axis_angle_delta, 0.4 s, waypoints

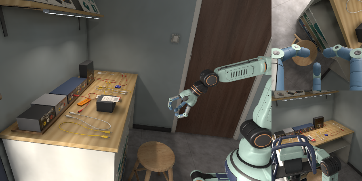R 450 1 139, 55 0 -83, 42 -87 28, 32, tips 0 -24 133, 20 12 133, -21 12 133. Base. Camera 620 777 569, 5 -92 -39, -99 -9 7

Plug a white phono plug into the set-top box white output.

position: 0.0 0.0 0.0; gripper: 3.2; thumb: 0.0 -0.1 0.0; index: 0.1 0.0 0.0; middle: 0.0 0.0 0.0
base: 3.7 6.7 0.0
